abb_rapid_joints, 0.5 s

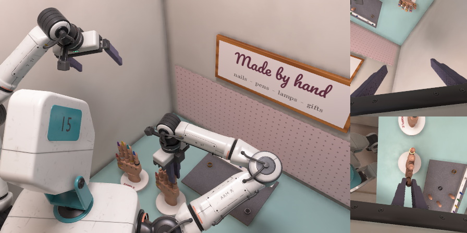R joints 120 59 -97 127 -66 96 16, 329 -224 1010, 0 0 -100, 80 -59 0, 16. L joints 151 2 -101 47 -60 97 -128, 496 15 1379, 56 -10 -82, -5 99 -15, 128. Torso joints 320. Base. Camera -338 -342 1930, 73 11 -68, 9 -99 -6
T_ROB_R: MoveAbsJ [119.8,58.5,-96.6,127.4,-66.3,95.6,15.5], vmax, fine, tool0;
T_ROB_R: g_MoveTo 15.6;
T_ROB_L: MoveAbsJ [150.7,2.2,-101.1,47.0,-60.1,96.9,-127.5], vmax, fine, tool0;
T_ROB_L: g_MoveTo 128.0;
Set_torso [320.1];
Set_base [0.0,0.0,0.0];

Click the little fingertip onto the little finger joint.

T_ROB_R: MoveAbsJ [117.4,59.2,-97.8,128.8,-69.2,93.6,15.8], vmax, fine, tool0;
T_ROB_R: g_MoveTo 0.0;
T_ROB_L: MoveAbsJ [150.6,1.9,-101.1,46.6,-60.1,97.0,-127.8], vmax, fine, tool0;
Set_base [-0.2,0.1,0.0];
